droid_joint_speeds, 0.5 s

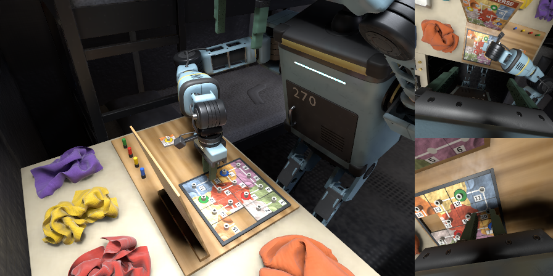R joints 100 22 -87 98 81 -91 79, 466 -61 68, 0 0 -100, -7 -100 0, 28. L joints 149 0 -82 58 121 -115 68, 432 -19 479, 0 0 -100, 0 -100 0, 110. Torso joints 455. Base. Camera 786 416 637, -43 -67 -61, -84 54 1

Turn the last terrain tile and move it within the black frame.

[-0.04, 0.66, 0.07, 0.26, 0.01, 0.02, 0.03, 0.75, 0.00, 0.00, 0.00, 0.00, 0.00, 0.00, 0.00, 0.00, -0.001, 0.000, 0.000, 0.000]
